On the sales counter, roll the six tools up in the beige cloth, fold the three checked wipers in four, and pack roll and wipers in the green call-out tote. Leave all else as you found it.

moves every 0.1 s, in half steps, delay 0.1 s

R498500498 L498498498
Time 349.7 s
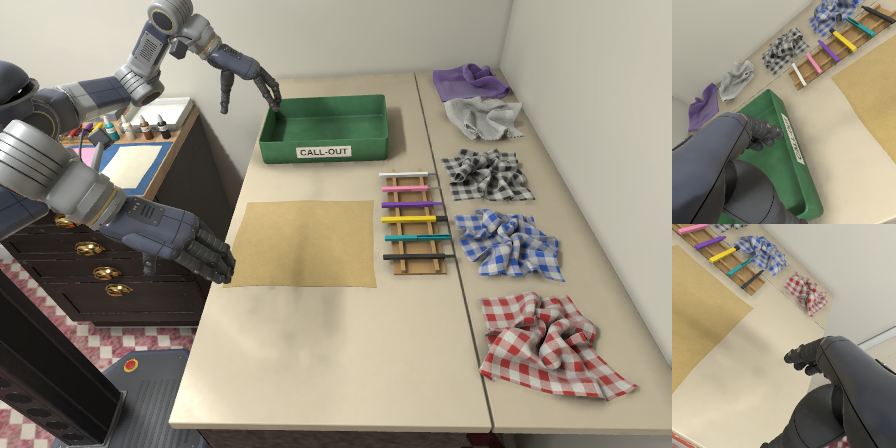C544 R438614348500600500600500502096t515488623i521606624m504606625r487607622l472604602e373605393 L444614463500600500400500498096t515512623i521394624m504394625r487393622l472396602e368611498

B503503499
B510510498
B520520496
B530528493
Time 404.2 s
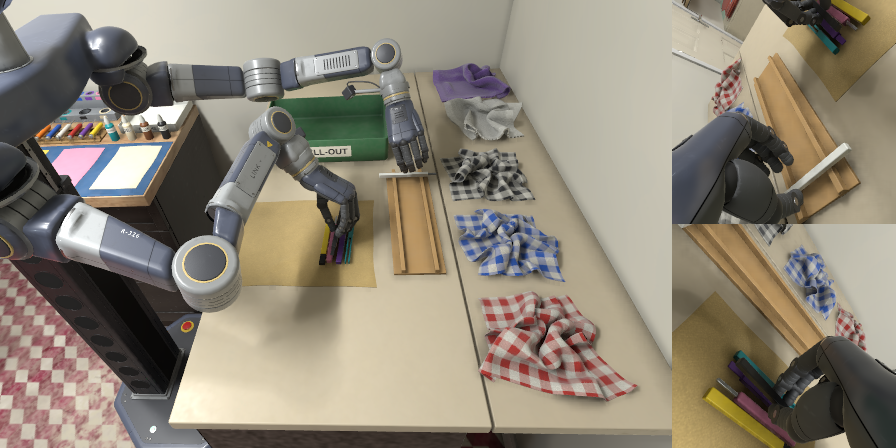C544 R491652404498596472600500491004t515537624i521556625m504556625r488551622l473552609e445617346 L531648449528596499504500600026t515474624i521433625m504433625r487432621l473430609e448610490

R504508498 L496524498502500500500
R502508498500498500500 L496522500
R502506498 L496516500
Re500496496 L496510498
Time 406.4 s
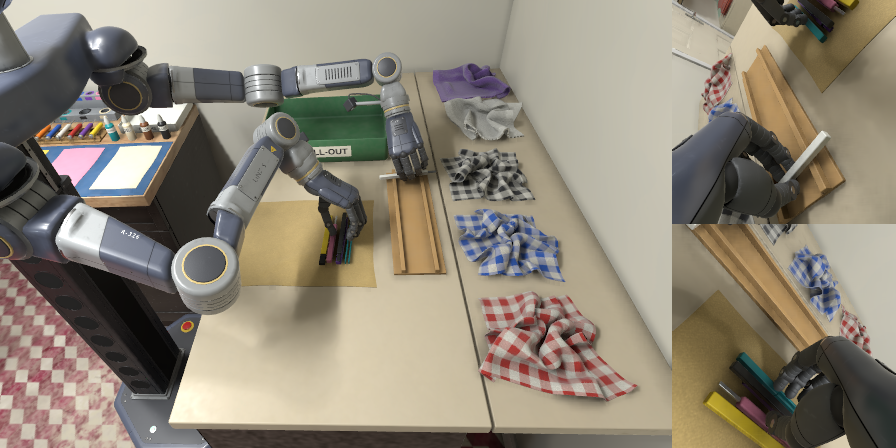C544 R493655403498596472600500493022t515529624i521565625m504565625r487565622l473568609e444617345 L532655449527596499504499600005t515463624i521441625m504444626r487448622l472446609e448614489

hold
Lt501486495m501506497
Li499508497
hold
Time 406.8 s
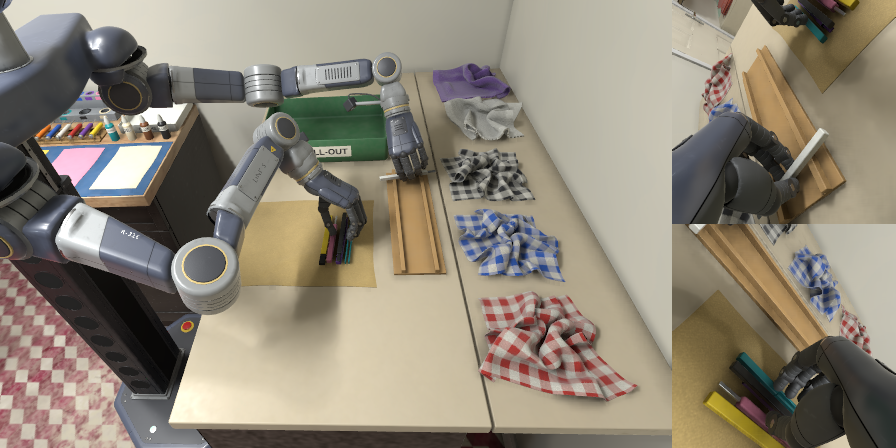C544 R493655403498596472600500493022t515529624i521565625m504565625r487566622l473568609e444617345 L532655449527596499504500600004t516461624i521441626m504444626r487449622l472447609e448614489

hold
R498494498 L496494500
R498486498 L496490500
R498478496502498500500 L498482498
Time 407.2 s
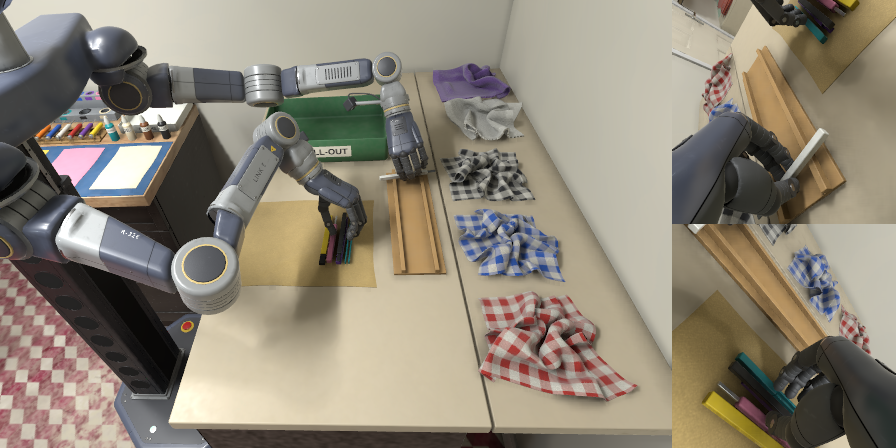C544 R493654403498596472600500493022t515529624i521565625m504565625r487566622l473568609e444617345 L532654449527596499504499600004t516462624i521441625m504444626r487449622l472447609e448614489

R498470490 L496476498
R501466476504496500500 L494470498e504478502
R505468464506490500500 L494468498500498500500
R510474446508486500500 L490470492500492500500
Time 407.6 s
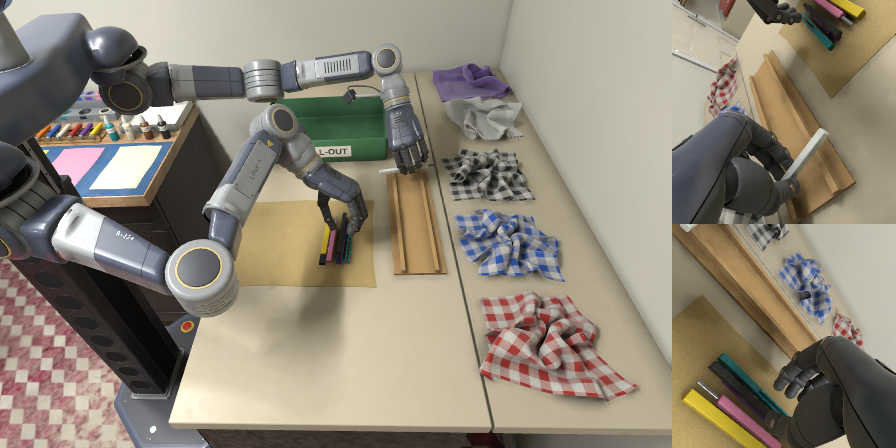C544 R493647400498597474600500496022t515529624i521565625m504565625r487566622l473568609e444615342 L531649448527596499504499600004t516462624i521441625m504444626r487449622l472447609e448611489

R513480432512482502500e469502425 L485478483500488500500
R513486422514480503500e459508418 L477486477500482500500t500487495
R515486419514478501500e451514420 L471492471500474500500
R515488419514478501500 L467498467500470500500
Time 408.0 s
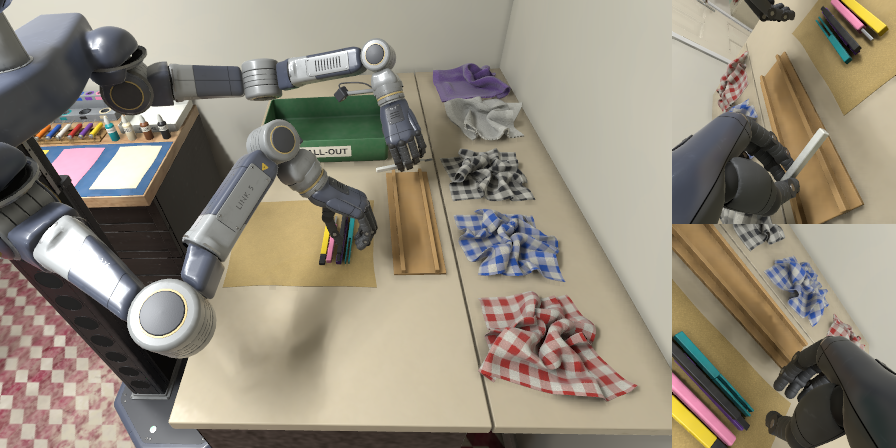C544 R497644385500598483599502510022t515529624i521565625m504565625r487566622l473568609e438616326 L528645445527596503492499600004t516462624i521441625m504444626r487449622l472447609e446612494

R517488417514478503500 L465498465500468500500
R517490417514478503500 L463498463500468500500
R517490421514478501500 L463500463498468500500
R515490431512480500500e467506471 L463500463498468500500
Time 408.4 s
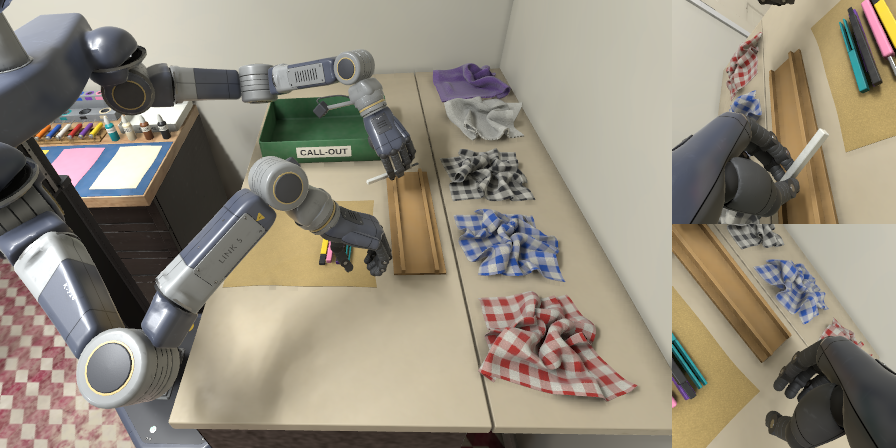C544 R501641367501600493596501528022t515529624i521565625m504565625r487566622l473568609e426620312 L521645437526596509468499595004t515462624i520441625m504444626r487449622l472447609e442617500

R512492442510484502500 L463500465500468500500
R508492460506490500500 L465500465500466500500
R503496476504494500500 L465500463500466500500
R500498488 L463500463500468500500e511490486
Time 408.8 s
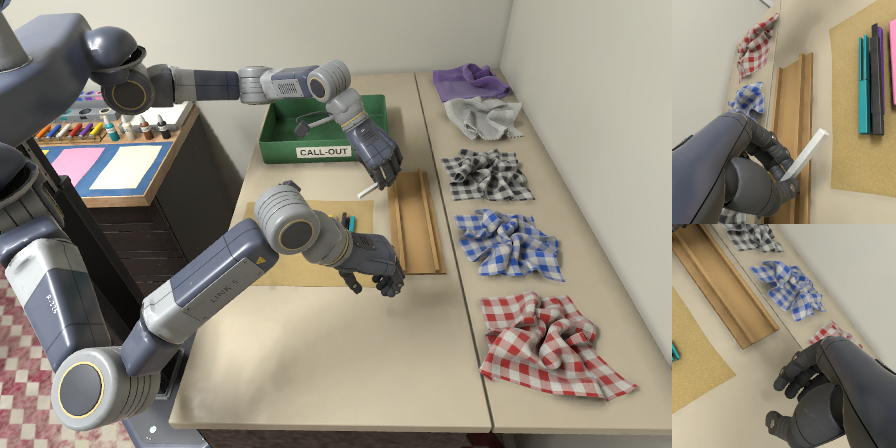C544 R504640356500600500593500538022t515529624i521565625m504565625r487566622l473568609e420621307 L513645429523596516445500584004t515462624i520441625m504444626r487449622l472447609e441619501

L465500465500468500500
L465500465500468500500
L465500463498468500500
L465498465498466500500
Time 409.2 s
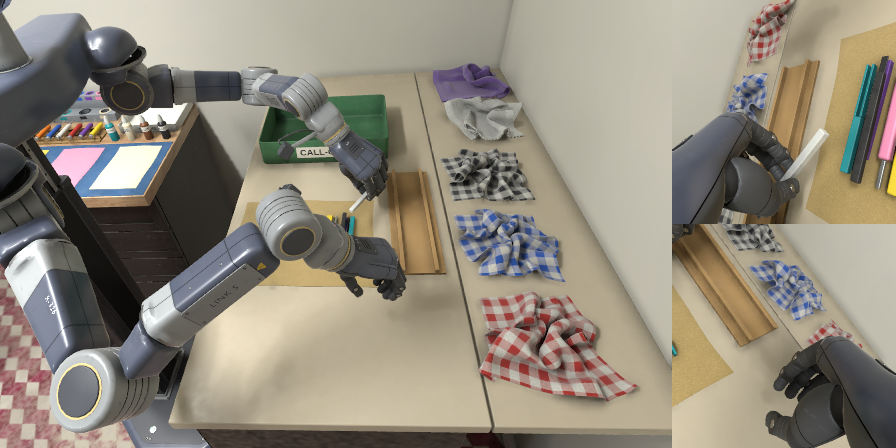C544 R504640355500600501592500538022t515529624i521565625m504565625r487566622l473568609e420621307 L506645421519596521427500568004t515462624i520441625m504444626r487449622l472447609e444617497

L465500465500466500500
L465500465500468500500
L465498465500468500500e518488449
L465498465500466500500e518484443
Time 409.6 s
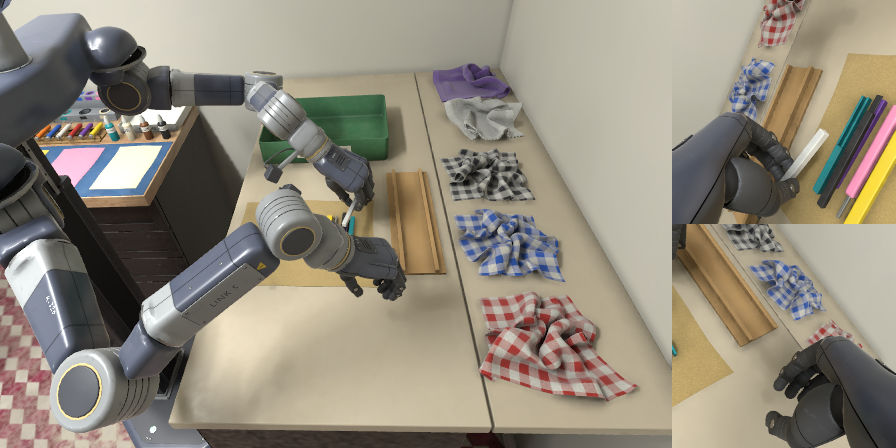C544 R504640355500600501592500538022t515529624i521565625m504565625r487566622l473568609e420621307 L497646412512596524410500544004t515462624i520441625m504444626r487449622l472447609e448616485

L465500467500466500500t499487495
L467502467500468500500
L469502469500470500500
L473504473500476500500
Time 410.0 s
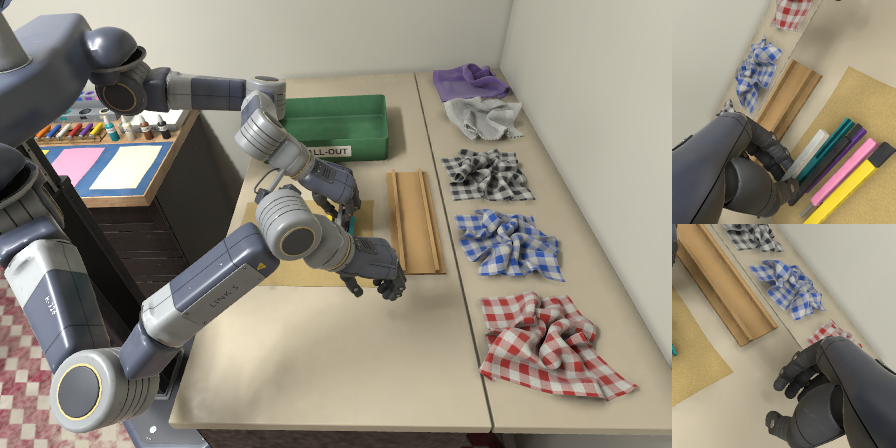C544 R504640355500600501592500538022t515529624i521565625m504565625r487566622l473568609e420621307 L491646405507596526403500523004t515462624i520442625m504444626r487449622l472447609e450614475

L479508479500482500500
L484512487500488500500
L490512496500492500500
L494510500
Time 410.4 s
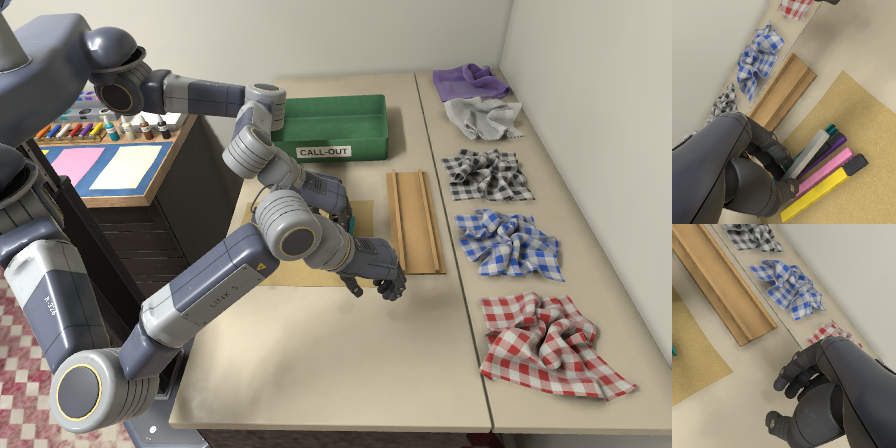C544 R504640355500600501592500538022t515529624i521565625m504565625r487566622l473568609e420621307 L487648400503596527401500510004t515462624i520442625m504444626r487449622l472447609e451615466

L498508502
hold
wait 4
R498498504 L498498504
R498498506
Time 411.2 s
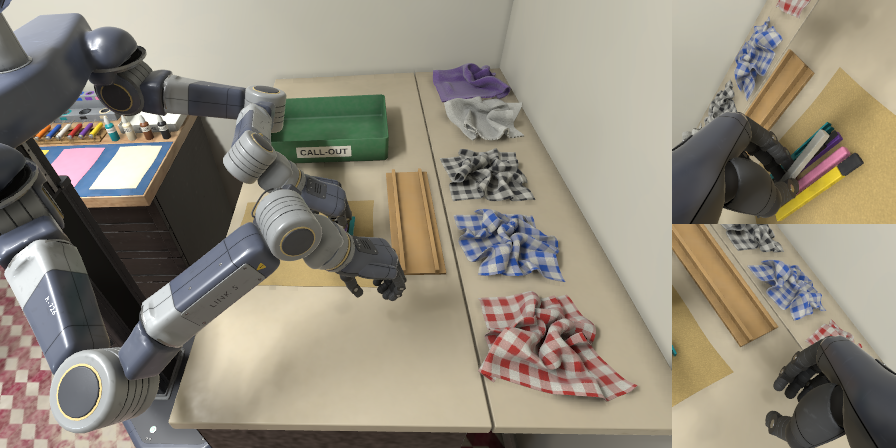C544 R504640355500600501592500538022t515529624i521565625m504565625r487566622l473568609e420621307 L487650400503596527400500510004t515462624i520442625m504444626r487449622l472447609e451616466

L498498504
hold
hold
L498500502500502500500
L496502502500506500500
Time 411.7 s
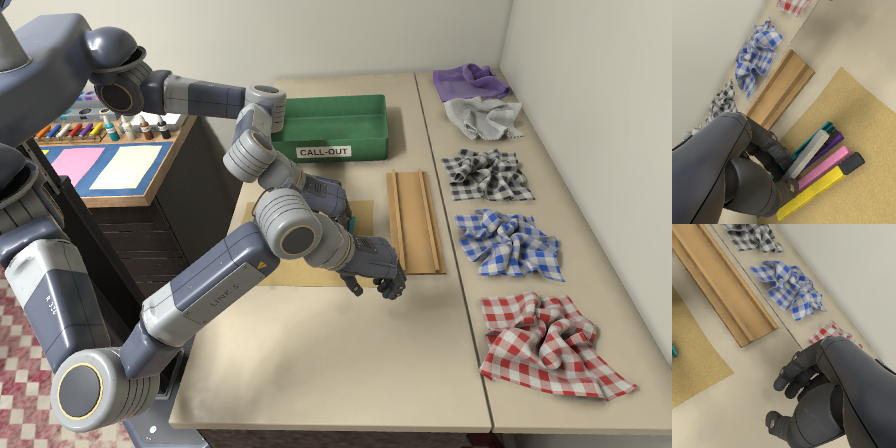C544 R504640355500600501592500538022t515529624i521565625m504565625r487566622l473568609e420621307 L487649401503596527400500510004t515462624i520442625m504444626r487449622l472447609e451616466

L494506504500508500500
L494508504500512500500
L494510504500512500500
L492512504500512502500
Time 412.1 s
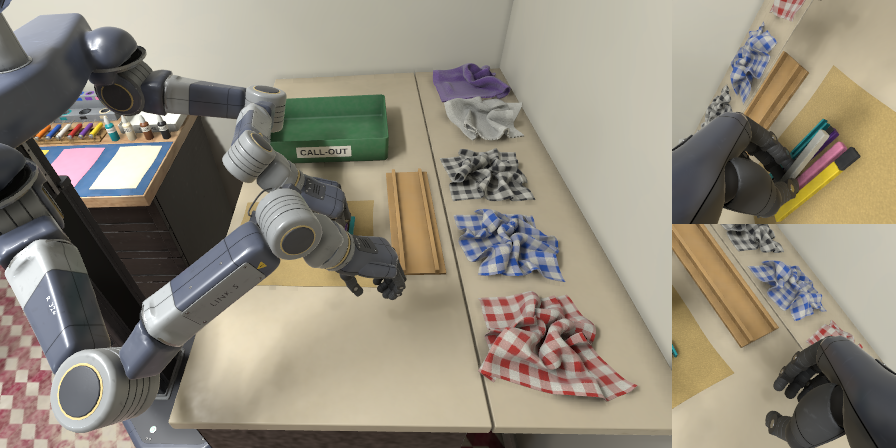C544 R504640355500600501592500538022t515529624i521565625m504565625r487566622l473568609e420621307 L486651401505596527401500517004t515462624i520442625m504444626r487449622l472447609e450618469

L494512502500510502500t500488496i500508497
L496508502500506500500
L498504502
L498502504e500498504
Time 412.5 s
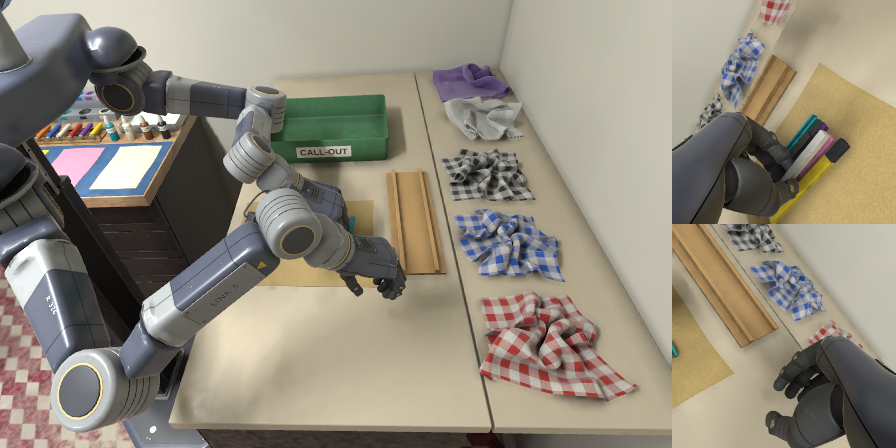C544 R504640355500600501592500538022t515529624i521565625m504565625r487566622l473568609e420621307 L486654401506596527403499523004t515462624i521442625m504444626r487449622l472447609e450619471

L498502504e502494502
hold
hold
hold
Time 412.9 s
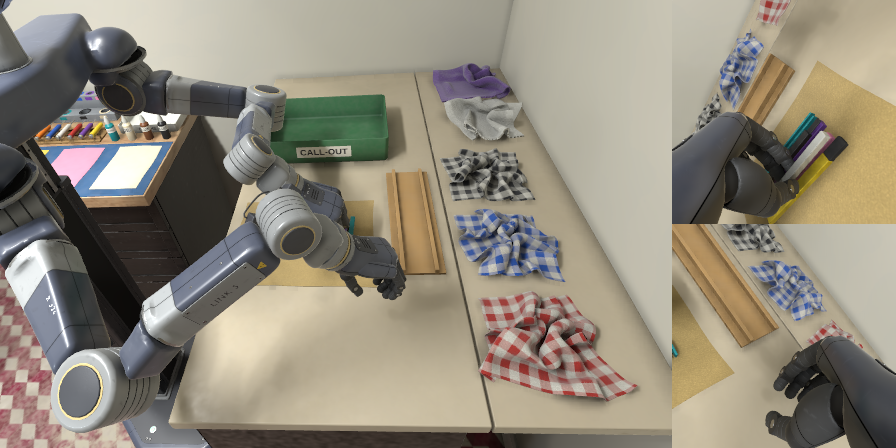C544 R504640355500600501592500538022t515529624i521565625m504565625r487566622l473568609e420621307 L485654401506596527403499523004t515462624i521442625m504444626r487449622l472447609e450618471

Lt500490497i500505498m500505498
Lt500497499i500502499m500502499
Lt500501500i500499500m500499500r500499500l500499500
Lt500502500i500498500m500498500r500497500l500497500
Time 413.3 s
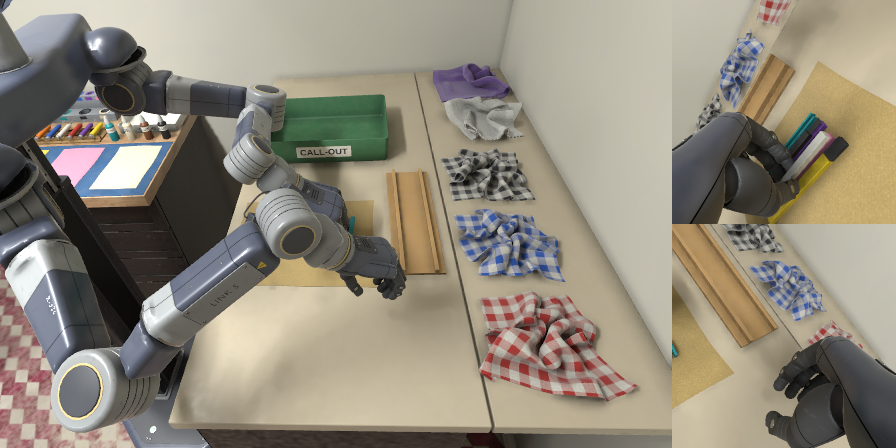C544 R504640355500600501592500538022t515529624i521565625m504565625r487566622l473568609e420621307 L486654401506596527403499523005t515463624i521442625m504444626r487449622l472447609e450618471

Lt500503500i500496500m500496500r500496500l500496500
Lt500504500i500495500m500496500r500495500l500495500
Lt500504500m500495500r500491500l500491500
Li500499501r500492500
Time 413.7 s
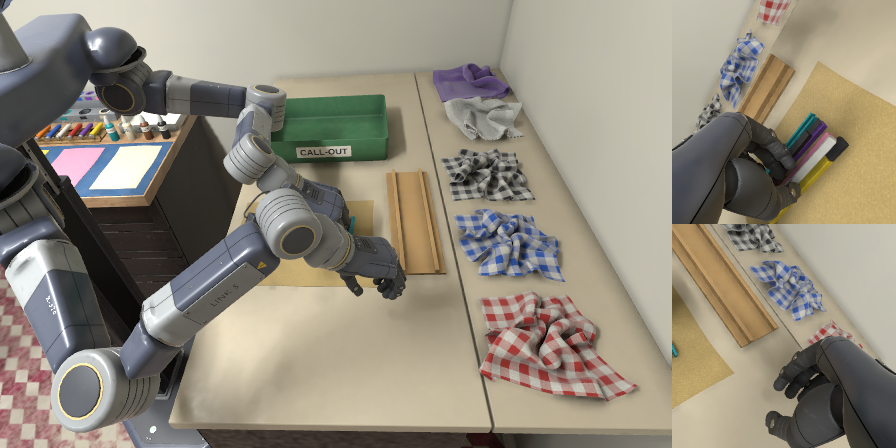C544 R504640355500600501592500538022t515529624i521565625m504565625r487566622l473568609e420621307 L486654401506596527403499523013t515467624i521437625m504440626r487444621l472442609e450618471

Ll500494500
Lm500500499
hold
hold
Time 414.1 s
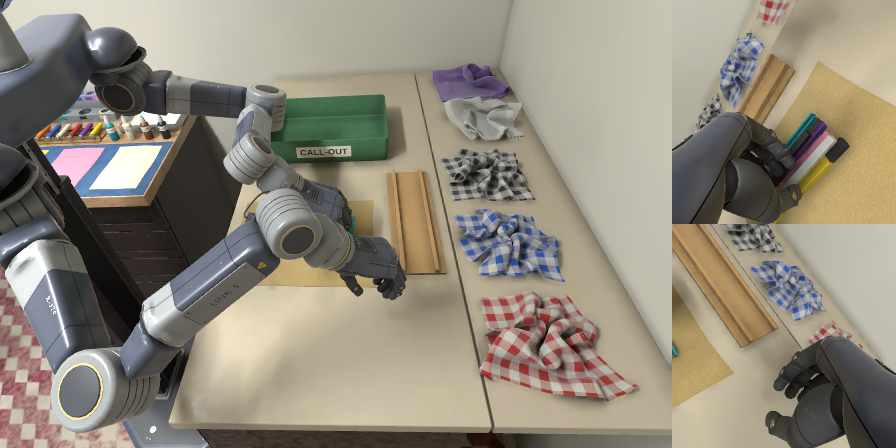C544 R504640355500600501592500538022t515529624i521565625m504565625r487566622l473568609e420621307 L486654401506596527403499523017t515469624i521437626m504437625r487437622l472435609e450618471

hold
L498492502
L498484502
L500476506
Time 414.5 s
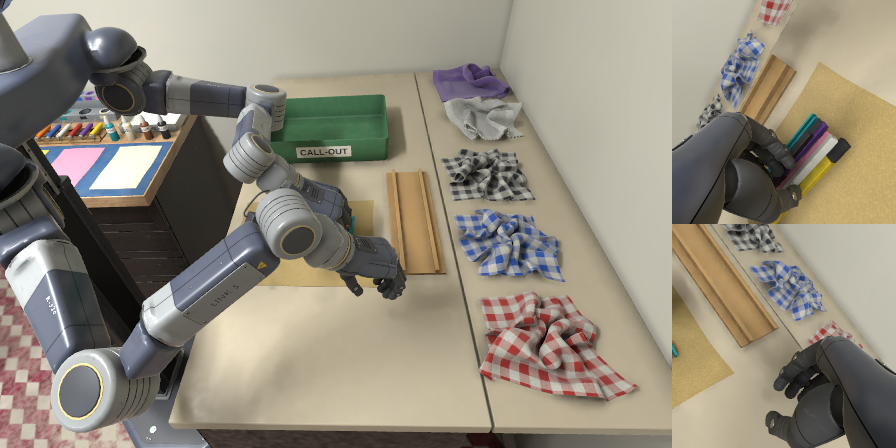C544 R504640355500600501592500538022t515529624i521565625m504565625r487566622l473568609e420621307 L486652401506596527403500523016t515469624i521437626m504438625r487437622l472435609e450618471

L506470512498500500500
L515470527494502502500
L524474541490504502500
L538482556486504503500
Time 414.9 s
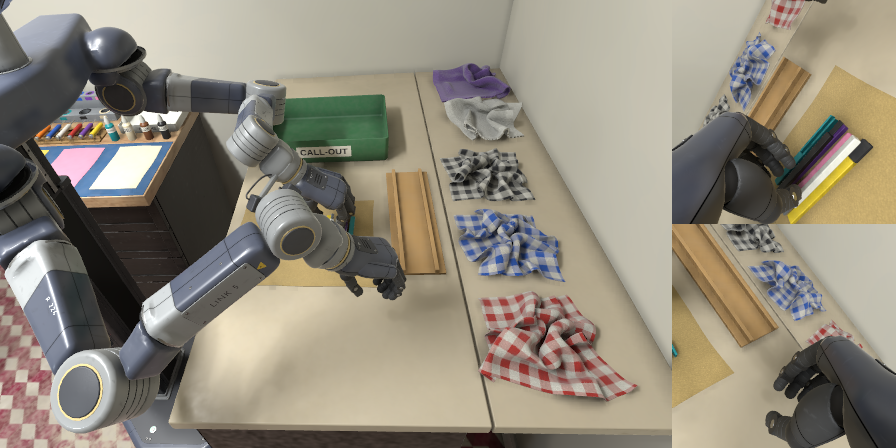C544 R504640355500600501592500538022t515529624i521565625m504565625r487566622l473568609e420621307 L488647405506597524403500524016t515469624i521437626m504438625r487437622l472435609e450616474

L545492568482504505500e481512573
L551498574480504505500
L551498574482504503500
L545498566484504503500
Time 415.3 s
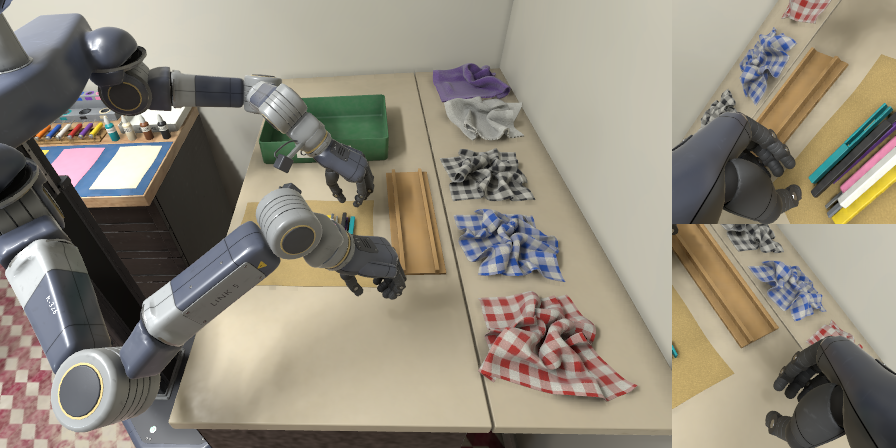C544 R504640355500600501592500538022t515529624i521565625m504565625r487566622l473568609e420621307 L499646419502599511404499527016t515469624i521437626m504438625r487437622l472435609e446619489

L538498554486504503500
L527498539490502502500
L517500525492502502500
L508500512
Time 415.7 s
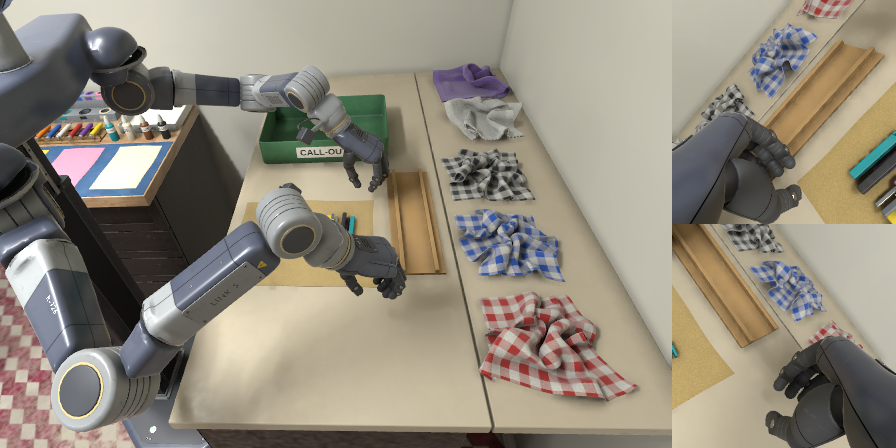C544 R504640355500600501592500538022t515529624i521565625m504565625r487566622l473568609e420621307 L507645429500600501405500530016t515469624i521437626m504438625r487437622l472435609e441623498

hold
hold
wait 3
L496500500
hold
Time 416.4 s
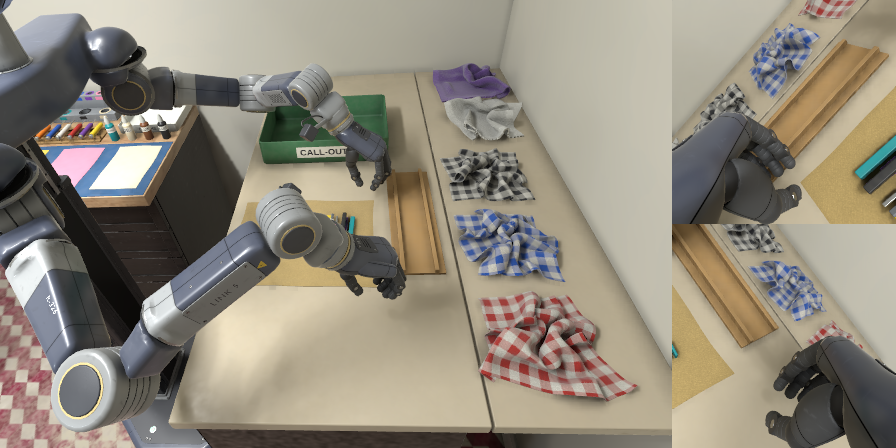C544 R504640355500600501592500538022t515529624i521565625m504565625r487566622l473568609e420621307 L507646430500600500405500530016t515469624i521437626m504438625r487437622l472435609e440623499

hold
L498498500
Lt500503500i500498500m500497500r500497500l500497500
R498502506 L498500500
R497506514500502500500 L498504498e500496502
R497510524500504500500 L496508496i500499500
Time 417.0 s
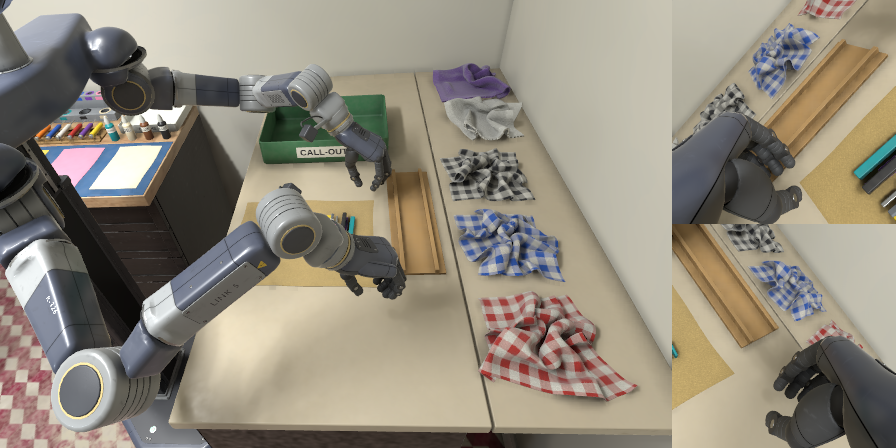C544 R504640356500600501592500538022t515529624i521565625m504565625r487566622l473568609e420622307 L507646430500600500405500530020t515471624i521436626m504436625r487435622l472433609e441623499

R497514532500508500500 L494510496
R496518540498510500500 L494512492
R496522548498510498500 L494514492
R496524550500510498500e515506519 L494516492
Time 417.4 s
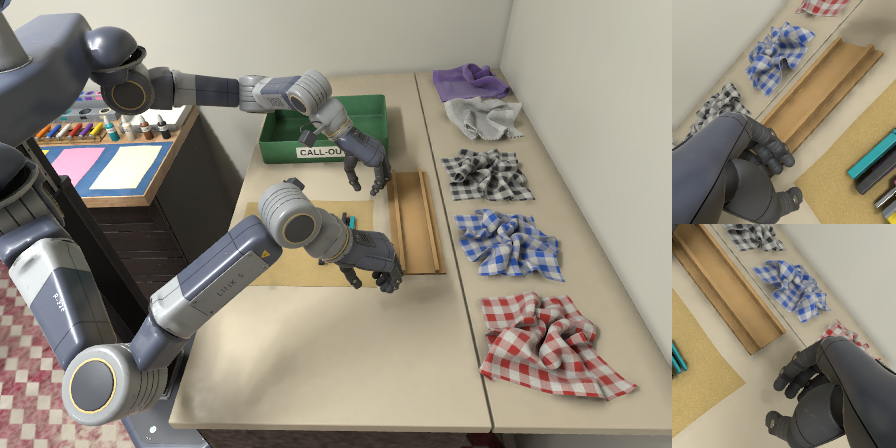C544 R504644364500600500595500532022t515529624i521565625m504565625r487566622l473568609e423624311 L507649428500600500405500530022t515471624i521435626m504435625r487434622l472432609e440624498

R496522548500510500500 L494518492
R496520542500510500500 L494516494
R495522538500510500500 L496514496
R495520526 L496512498
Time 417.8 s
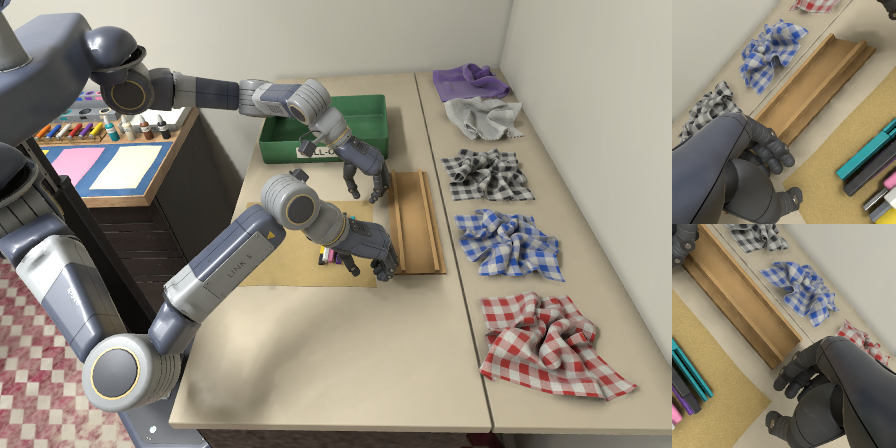C544 R504649373500600500597500526022t515529624i521565625m504565625r487566622l473568609e425625314 L506652427500600500405500530022t515471624i521435626m504435625r487434622l472432609e440626498

R497518518500504500500 L498512498
R498518508 L498510500
R498518502 L498508500
R498514500 L498506500
